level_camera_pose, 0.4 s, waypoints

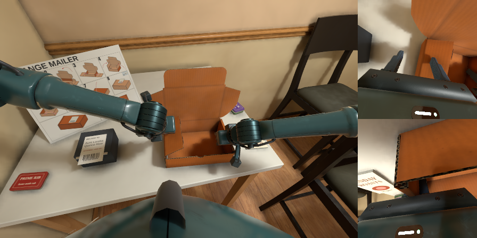R 181 505 374, -5 86 51, -100 0 -10, 9. L -73 418 350, -6 85 53, 99 0 12, 70. Base. Head -3 46. Camera 527, 0 71 70, 100 0 0
R545626344495586551400500490009 L482605337494585553599500512070 B500500500 E500500

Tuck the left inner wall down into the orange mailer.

R546628344495585553400500491007 L484611338494585553599499511071
